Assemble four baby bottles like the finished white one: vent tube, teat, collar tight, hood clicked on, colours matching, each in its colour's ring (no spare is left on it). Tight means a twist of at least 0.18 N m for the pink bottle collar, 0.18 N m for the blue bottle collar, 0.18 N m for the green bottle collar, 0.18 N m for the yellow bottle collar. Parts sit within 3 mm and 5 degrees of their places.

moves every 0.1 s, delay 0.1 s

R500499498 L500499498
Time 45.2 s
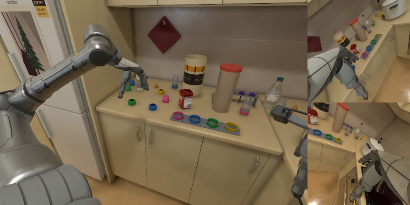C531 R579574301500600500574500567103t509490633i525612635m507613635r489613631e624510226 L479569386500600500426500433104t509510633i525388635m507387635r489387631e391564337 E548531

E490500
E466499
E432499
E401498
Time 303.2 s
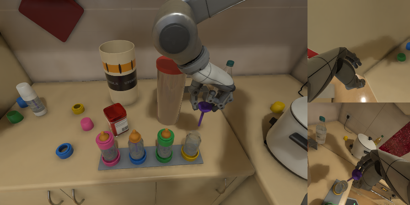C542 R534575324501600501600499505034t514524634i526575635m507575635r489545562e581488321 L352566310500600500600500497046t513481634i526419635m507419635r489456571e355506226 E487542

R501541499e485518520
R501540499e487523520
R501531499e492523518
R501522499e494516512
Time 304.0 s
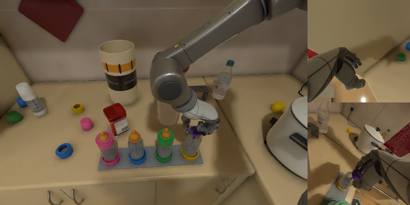C543 R534599324500600501600500505034t514524634i526575635m507575635r489545562e574500331 L352566310500600500600500497046t513481634i526419635m507419635r489456571e355506225 E487542

hold
hold
hold
R501505500499500500500
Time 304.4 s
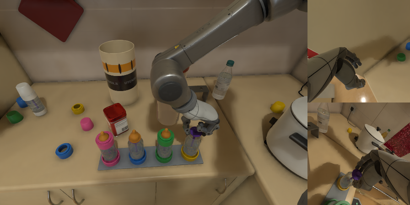C543 R534599324500600501600500505034t514524634i526575635m507575635r489545562e574500331 L352566310500600500600500497046t513481634i526419635m507419635r489456571e355506225 E487542

R501511501
R501511501
R501507500
R501503499
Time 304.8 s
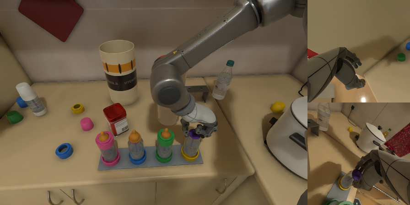C543 R534603324500600500600500505034t514524634i526575635m507575635r489545562e573503333 L352566310500600500600500497046t513481634i526419635m507419635r489456571e355506225 E487542

R501501498
hold
hold
R501500500t501505499m500497500
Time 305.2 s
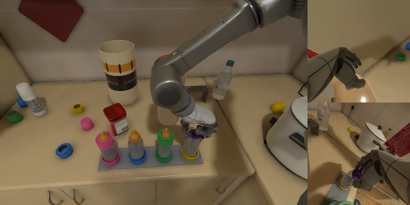C543 R534603324500600500600500505034t514524634i526575635m507575635r489545562e573503333 L352566310500600500600500497046t513481634i526419635m507419635r489456571e355506225 E487542

R501498499t500502500i500499500m500499500
Rt500499500i500501500m500501500
R502499499
R502498499t500499500i500501500
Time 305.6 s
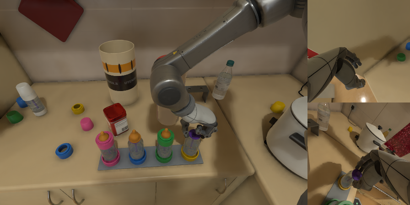C543 R534603324500600500600500505037t514523634i526576636m507576636r489545562e573503333 L352566310500600500600500497046t513481634i526419635m507419635r489456571e355506225 E487542

R501495499t500499500i500502500m500501500
R501489499t500497500i500503500m500503500
R502483500t500499500i500502500m500501500
R506479500500498500500t500497500i500504500m500504500r500499504
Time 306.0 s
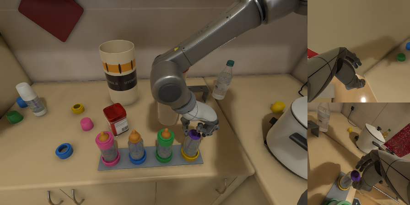C543 R534598324500600500600500505041t514521634i526579636m507578635r489545562e575500331 L352566310500600500600500497046t513481634i526419635m507419635r489456571e355506225 E487542

R512476501500496500500t500499500r500499506
R520471505500494500500r500499506e529484479
R527467510500493500500r500499505e538484473
R530466518500492500500
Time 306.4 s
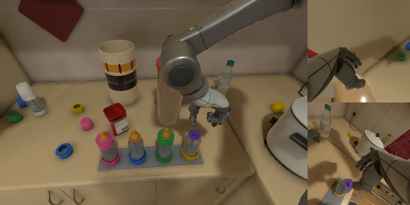C543 R542585327500600499599501514045t514520634i526582636m507581636r489544569e589493321 L352566310500600500600500497046t513481634i526419635m507419635r489456571e355506225 E487542

R530468527501490500500
R527473535501489499500r500500501
R523479542501489499500
R517486547501489499500e513504493
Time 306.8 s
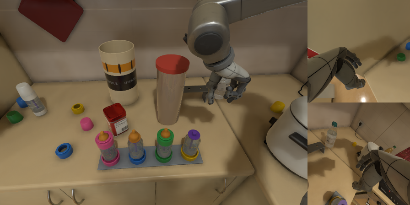C543 R553573342499600499596501529045t514520634i526582636m507581636r489543571e604494312 L352566310500600500600500497046t513481634i526419635m507419635r489456571e355506226 E487542

R512492550501488499500e504503499
R507497552501488499500e498505506
R503502552502489500500e493507512
R499506552502489500500e488507516
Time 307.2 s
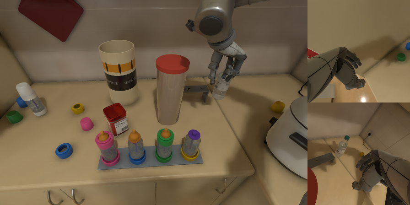C543 R556572365500600499589501545045t514520634i526582636m507581636r489543571e605496313 L352566310500600500600500497046t513481634i526419635m507419635r489456571e355506225 E487542

R496510552502488500500e485508518
R492513551502488500500
R490515550502489500500
R488517549502489501500
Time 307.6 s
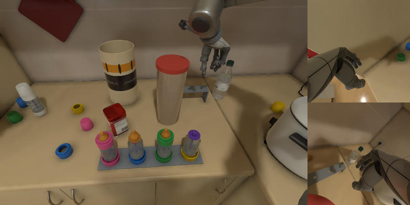C543 R553577387501600498580500560045t514520634i526582636m507581636r489543571e598500321 L352566310500600500600500497046t513481634i526419635m507419635r489456571e355506225 E487542

R487518548502489501500
R485520546502490500500
R484523545502490500500
R482524544502490501500e472524523
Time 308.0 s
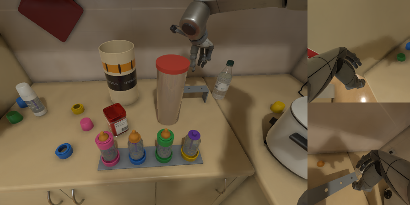C543 R546586408501600498570501572045t514520634i526582636m507581636r489543571e588509331 L352566310500600500600500497046t513481634i526419635m507419635r489456571e355506225 E487542

R481526543502490501500e470526522
R480527541502489501500e469528521
R479529539502489501500e470534520
R479532537502490501500e468538519
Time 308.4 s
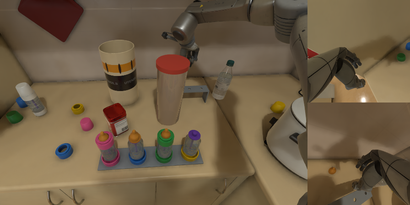C543 R538597426500600498558501582045t514520634i526582636m507581636r489543571e575520340 L352566310500600500600500497046t513481634i526419635m507419635r489456571e355506225 E487542

R479534534502491501500e466542518
R482533528502492500500e469540513
R486530520502493500500
R491524512502495501500
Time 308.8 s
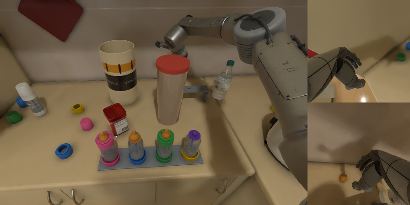C543 R530611439501600498548501588045t514520634i526582636m507581636r489543571e563536345 L352566310500600500600500497046t513481634i526419635m507419635r489456571e355506224 E487542

R495519505502497501500
R498513501
R500508499
R500505498
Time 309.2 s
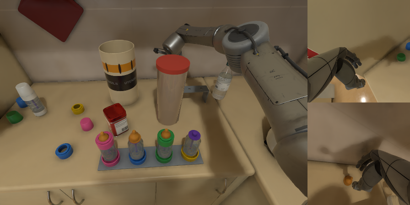C543 R529617441500600500545500589045t514520634i526582636m507581636r489543571e561540346 L352566310500600500600500497046t513481634i526419635m507419635r489456571e355506224 E487542

hold
hold
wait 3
R501498498
hold
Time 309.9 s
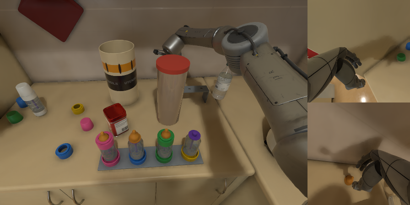C543 R529618441500600500545500589045t514520634i526582636m507581636r489543571e561541346 L352566310500600500600500497046t513481634i526419635m507419635r489456571e355506225 E487542

hold
R501499499
hold
R501501498
R501507498
R502514499
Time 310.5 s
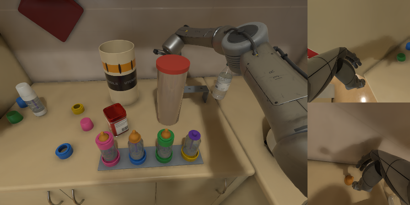C543 R528618441500600500545500589045t514520634i526582636m507581636r489543571e561541346 L352566310500600500600500497046t513481634i526419635m507419635r489456571e355506225 E487542

R501519499
R501521499
R502521499
R501518499t500502500i500498500m500498500
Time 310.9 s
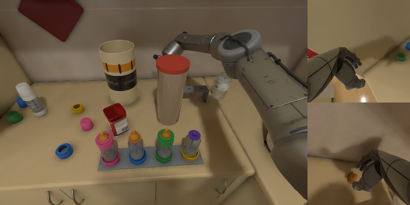C543 R529627441500600500545500589045t514520634i526582636m507581636r489543571e559547346 L352566310500600500600500497046t513481634i526419635m507419635r489456571e355506225 E487542

R501513498t501505500i500494500m500494500
R502507498t501508500i500491500m500491500
R502503498t502510500i500494500m500495500
Rt501504500i500494500m500494500
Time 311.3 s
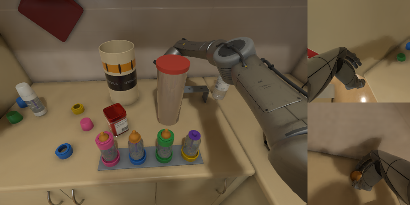C543 R529632441500600500545500589032t514526634i526575636m507574636r489543571e558550346 L352566310500600500600500497046t513481634i526419635m507419635r489456571e355506224 E487542

Rt501503500i500496500
Ri499497499m500498499
Rt500507499i499497499m500498499r500500498
Rt501511497i499496499m500496498r500500497
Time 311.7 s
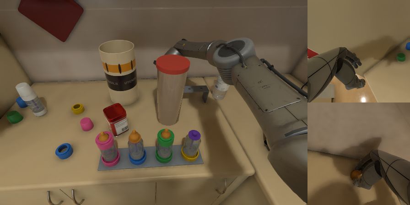C543 R529632441500600500545500589026t515529634i526571635m507571635r489543571e558550346 L352566310500600500600500497046t513481634i526419635m507419635r489456571e355506225 E487542

Rt501511497r500500497
Rt501511497i499494498m500494498r500500497
Rt500509497i499493498r500500497
Rt500509498r500500497
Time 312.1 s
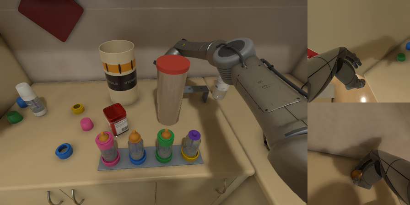C543 R529632441500600500545500589022t516532634i525571635m507570635r489543567e558550346 L352566310500600500600500497046t513481634i526419635m507419635r489456571e355506225 E487542

Rt500509498r500501497
Rt500509498m500496499r500501497
R501498499t500510498i500495499r500501497
R501490498t500510497r500501497
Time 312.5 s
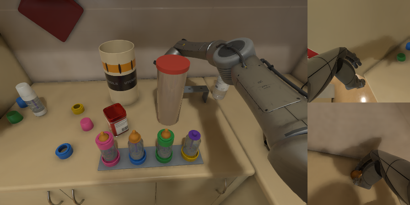C543 R529632441500600500545500589021t516532634i525570635m507569635r489544563e558550346 L352566310500600500600500497046t513481634i526419635m507419635r489456571e355506225 E487542

R501480497t500510497
R504468495500501500500t500510497m499495498r500501498
R506459493500503500500t499509498r500502499
R510453487500504500500t499509498
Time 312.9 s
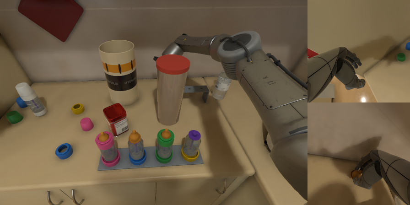C543 R529622440500600500546500589020t516533633i526570635m507569635r489546560e562541346 L352566310500600500600500497046t513481634i526419635m507419635r489456571e355506224 E487542

R514451480499504500500t499509498i499495499m500495499
R518452474499505500500t499509498
R520456469499506500500t499509498m500496499
R521461464499507500500t499507498i499496499m500497499
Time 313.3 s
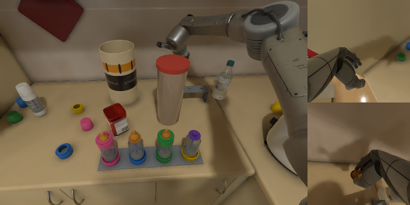C543 R535602431500600501553499585020t516532634i526569635m506569635r489547560e575523340 L352566310500600500600500497046t513481634i526419635m507419635r489456571e355506225 E487542

R521465460499507500500t499505498i500498499m500498499e527467481
R521470457499508500500t498503499i500499500m500499500r500499501e526470480
R521474454498509500500t498503500r500498503e526475479
R520479451498509500500t498506499i500497500m500498499e525479479
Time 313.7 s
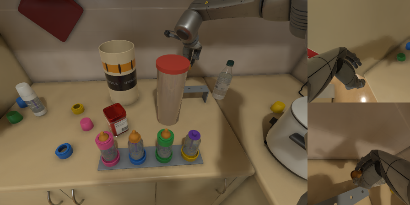C543 R544588414499600502562499579021t516532634i526570635m506569635r489546561e588509331 L352566310500600500600500497046t513481634i526419635m507419635r489456571e355507225 E487542

R519482449498509500500t498507498r500500501
R517486447498510499500t498506498m500497499
R514490446498510499500t498504499m500498500r500500501
R511493445498511500500t498503500i499498500r500499502
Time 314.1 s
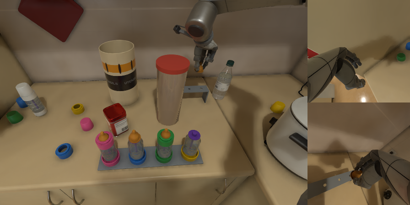C543 R551581392499600502572499569021t516532634i526569636m507569635r489546562e600502321 L352566310500600500600500497046t513481634i526419635m507419635r489456571e355506225 E487542

R508496444498512500500t499502500r500499503e512490485
R505499444498512499500t499502500i500499500m500499500r500499503
R502500444498512499500t499502499r500499503
R498503444498513500500t500502499i500499499
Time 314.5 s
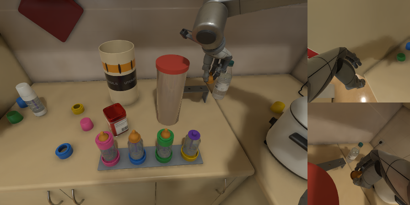C543 R554579368499600502583500556022t515530635i526569636m507569636r489544566e605498314 L352566310500600500600500497046t513481634i526419635m507419635r489456571e355506225 E487542

R494506445498514500500t500502499r500500502e492494501
R489507446498514499500r500500502
R483508447498515499500t500502500
R477509450499517500500t500503500m500499499
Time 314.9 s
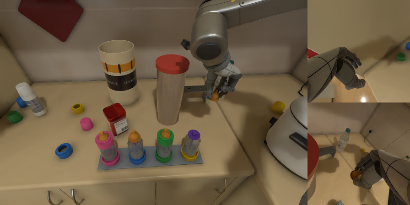C543 R550582344500600501593500538023t515530634i526569635m507569636r489544569e600495316 L352566310500600500600500497046t513481634i526419635m507419635r489456571e355506225 E487542

R472510455499518500500t500503500e459496522
R470513464498517500500t500503499e455498523
R472515474498515500500t500503499
R481517485498510501500t500503499
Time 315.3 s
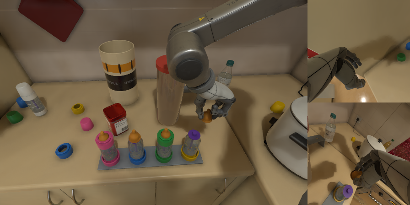C543 R538587327501600501599499513023t515530634i526570635m507569635r489544569e582495325 L352566310500600500600500497046t513481634i526419635m507419635r489456571e355506225 E487542

R491516493499506501500t500504500
R498512497499503501500t500506499i499498500m500498500r500500499
R501508498t500506499r500500498
R501504499t500504499
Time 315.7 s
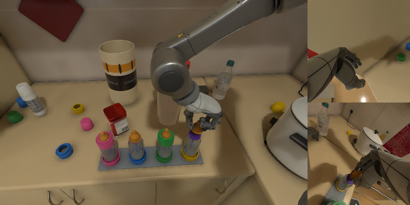C543 R534593324500600500600500505022t515531635i526570636m507569636r489544569e577498329 L352566310500600500600500497046t513481634i526419635m507419635r489456571e355506225 E487542

Rt499503499
Rt499503499
Rt499503499m500499499r500500501
Rt500503499
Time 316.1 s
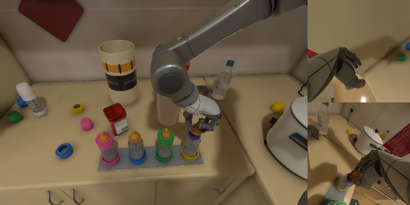C543 R534594324500600500600500506023t515530634i525570636m507569636r489544567e577498329 L352566310500600500600500497046t513481634i526419635m507419635r489456571e355506225 E487542

Rt500502500i500499500
Rt500502500r500500501
Rt500502500
Rr500500501
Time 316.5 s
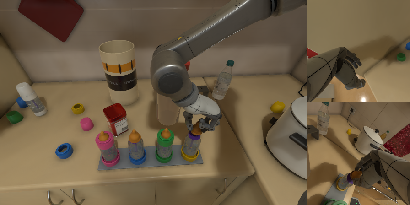C543 R534594324500600500600500506023t515530635i526570636m507569635r489544568e577498329 L352566310500600500600500497046t513481634i526419635m507419635r489456571e355506225 E487542

Rr500500501
R502500499
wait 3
R501505499
R501509499
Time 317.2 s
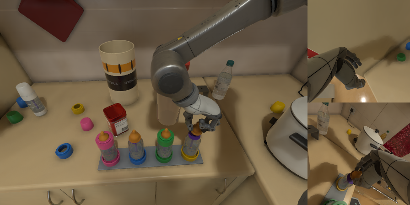C543 R534594324500600500600500506023t515530635i526570636m507569635r489544570e577499330 L352566310500600500600500497046t513481634i526419635m507419635r489456571e355506225 E487542

R501511499
R501511499
R501508499
R501505499
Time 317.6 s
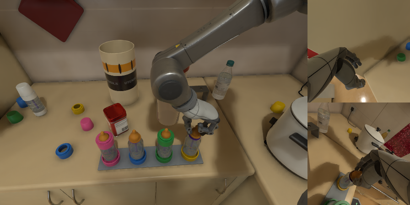C543 R534599324500600500600500506023t515530635i526570636m507569635r489544570e575502332 L352566310500600500600500497046t513481634i526419635m507419635r489456571e355506225 E487542

hold
hold
hold
R501499499t500501500m500499500 L508502501500502500500t499503500i500496500m500496500
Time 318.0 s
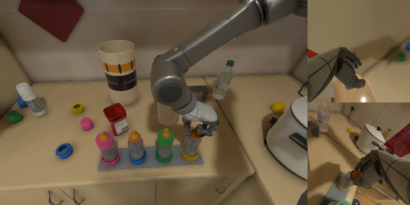C543 R534600324500600500600500506023t515530635i526570636m507569635r489544570e575502332 L352566310500600500600500497046t513481634i526419635m507419635r489456571e355506225 E487542

R501498499t500501500i500499500m500499500 L516507503500503500500t499507500i500492500m500492500
Rt500499500i500501500m500501500 L524514505500503500500t498510500i500490500m500490500
R502498500 L530520507500504500500t498510500i500490500m499490500
R502498500t500499500i500502500m500502500 L536526508500505500500t499506500
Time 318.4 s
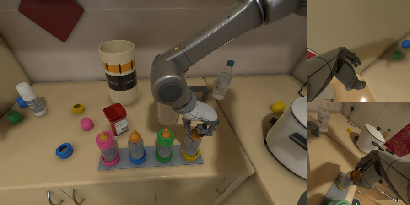C543 R534599324500600500600500506025t515529635i526570636m507570636r489544570e575502332 L359571312500600500600500492062t512488634i526410635m507410635r489456571e356505231 E487542

R501496499t500499500i500502500m500502500 L540529509500505500500m500497500e509491534
R501489499t499495500i500505500m500505500 L541530509500504500500e512491539
R502482499t499493500i500508500m500508500r500500501e504488492 L541531509500504499500e513495541
R502477499t499492499i500509499m500509499 L541531509500505499500e514499544
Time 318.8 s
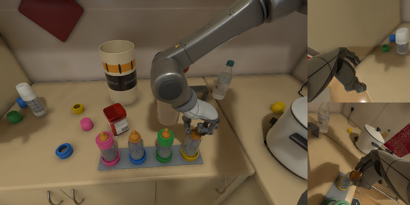C543 R534596324500600500600500506032t514526635i526574636m507574636r489544570e576498329 L376585317499600500599501486071t512493634i526405635m507405635r489456571e360502247 E487542

R503474500500498500500m500506499r500500501 L540530509500505499500e516501546
R510473505500494500500m500503500 L540531508500504499500e518504547
R519474512500490500500r500500501 L540531508501504499500e521508547
R531478519500486500500 L540532508501505500500
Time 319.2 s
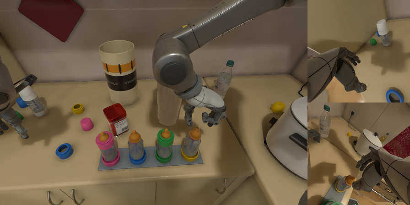C543 R537585326500600500599500512046t514520634i526582635m507581635r489544571e586493322 L394600321500600500598500479071t512493634i526405635m507405635r489456571e369503267 E487542

R539484524500483500500 L538531508500505500500
R543491527501481500500 L532529507500504500500
R544497528501480499500e550512471 L525526505501503499500
R544502527501481499500e547516469 L515520502501502499500
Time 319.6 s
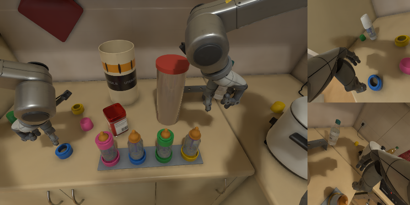C543 R553579337499600499593501538046t513519634i526582635m507582635r489544571e609496310 L408613324499600500596501473071t512493634i526405635m507405635r489456571e377510284 E487542

R544504526501481499500e546521467 L507515500500502499500
R543504527502481499500e543523466 L502510499
R543503528502482500500e538524465 L500506499
R543502528502482500500
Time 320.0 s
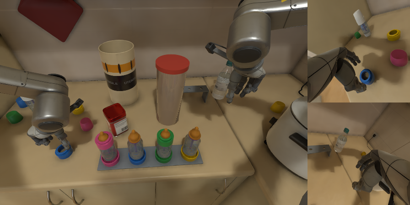C543 R572581350499600499578501563046t513519634i526582635m507582635r489544571e628507294 L411620325500600500596500471071t512493634i526405635m507405635r489456571e379513288 E487542

R543501528502483499500
R538499525501486499500
R531497522501488500500 L499500498
R522497517502491500500
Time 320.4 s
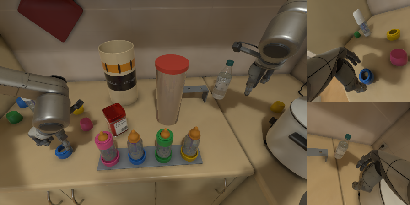C543 R589581362500600499561501579046t513519634i526582635m507582635r489544571e637515282 L411620325500600500596500471071t512493634i526405635m507405635r489456571e378513288 E487542

R514498510502494500500
R508500506501496500500
R504501503501497500500
hold
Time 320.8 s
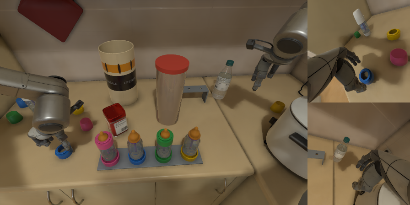C543 R595581367500600500554500584046t513519634i526582635m507582635r489544571e639517279 L411620325500600500596500471071t512493634i526405635m507405635r489456571e378513288 E487542

hold
hold
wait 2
R498499498
R497498498
